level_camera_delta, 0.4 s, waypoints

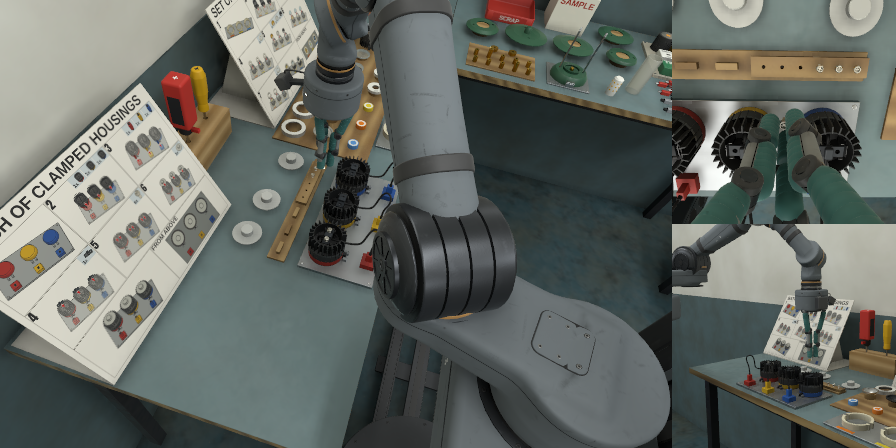R 37 607 647, -1 100 1, -46 -1 89, 8. Base. Camera 1521, 8 78 62, 99 -10 0

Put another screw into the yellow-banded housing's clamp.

R543519454499525499498 B500500500
